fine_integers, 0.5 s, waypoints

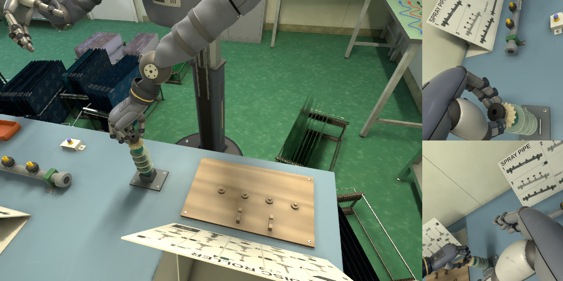R 510 -100 436, -1 90 -44, 93 -15 -33, 96, tips 15 -12 123, 21 106 124, 4 106 125, -13 107 122, -28 104 102. L 550 166 199, 0 0 -100, -76 65 0, 21, tips 15 -27 124, 24 -62 126, 5 -64 125, -10 -43 56, -22 -42 51. Base. Camera 840 618 676, -57 -38 -73, -51 86 -4
50960,-9977,43605,-17321,-11972,-7384,9600,1493,-1205,12306,2112,10567,12423,394,10634,12532,-1255,10670,12162,-2815,10437,10222,54981,16627,19872,13053,-28553,19,2139,1526,-2658,12449,2362,-6214,12576,529,-6381,12522,-995,-4310,5588,-2199,-4217,5074,0,0,0

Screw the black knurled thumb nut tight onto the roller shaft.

51019,-9978,43585,-17321,-11978,-7390,9600,1492,-1200,12307,2112,10562,12425,393,10631,12533,-1256,10666,12164,-2816,10434,10224,55120,16673,19765,7080,-30620,13,693,1608,-4345,12021,2237,-5324,12310,600,-5710,12264,-1007,-4334,5583,-2161,-4219,5065,0,1,1
